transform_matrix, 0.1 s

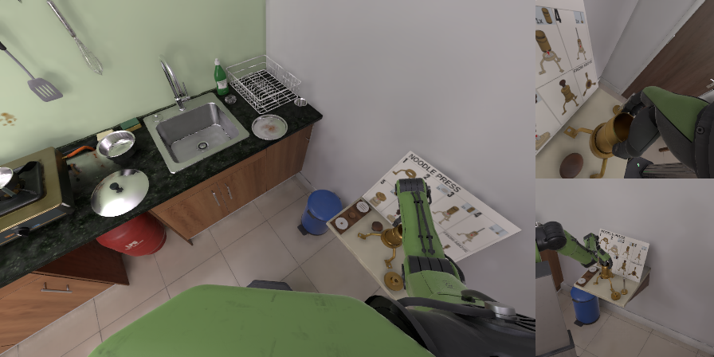R 386 -486 181, 2 2 -100, -78 -62 -3, 52, tips 14 12 124, 24 79 126, 6 80 125, -10 42 57. Base. Camera 119 5 918, 53 4 -84, 7 -100 0
matrix: 0.623 -0.782 0.024 0.386 -0.782 -0.623 0.022 -0.486 -0.002 -0.033 -0.999 0.181; gripper: 0.052; thumb: 0.014 0.012 0.124; index: 0.024 0.079 0.126; middle: 0.006 0.080 0.125; ring: -0.010 0.042 0.057
base: 0.000 0.000 0.000

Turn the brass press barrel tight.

matrix: 0.341 -0.940 -0.026 0.387 -0.940 -0.341 -0.011 -0.486 0.001 0.028 -1.000 0.181; gripper: 0.036; thumb: 0.017 0.037 0.120; index: 0.023 0.069 0.125; middle: 0.006 0.070 0.124
